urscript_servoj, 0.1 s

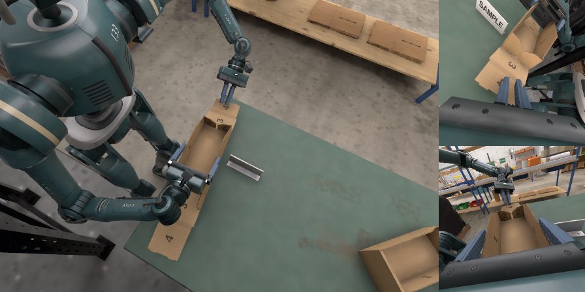R joints 10 17 -13 109 -91 79 -61, 386 -26 126, -1 97 -25, 100 1 0, 110. L joints 58 81 -88 108 -41 49 -68, 361 241 72, 5 -81 -58, -88 -31 36, 13. Torso joints 466. Base. Camera 529 -293 795, -13 43 -89, 91 40 6
servoj([0.1757, 0.2962, -0.2332, 1.9084, -1.5798, 1.3848, -1.0714]) # right
rq_move(0) # right
servoj([1.0210, 1.4072, -1.5278, 1.8874, -0.7073, 0.8499, -1.1851]) # left
rq_move(225) # left
set_torso([0.466])
set_base([0.000, 0.000, 0.0000])

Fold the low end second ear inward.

servoj([0.1754, 0.2962, -0.2332, 1.9072, -1.5790, 1.3846, -1.0731]) # right
servoj([1.0142, 1.4237, -1.5250, 1.8097, -0.6609, 0.9188, -1.1215]) # left
rq_move(232) # left
